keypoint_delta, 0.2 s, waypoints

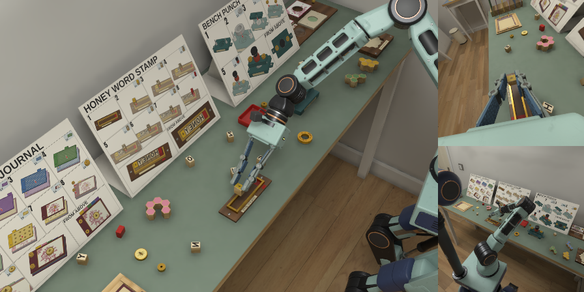R 69 1084 913, -47 61 -64, -80 1 60, 23. Base. Camera 1175, 1 72 69, 100 -1 0

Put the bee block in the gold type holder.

R500512499492500506508500494
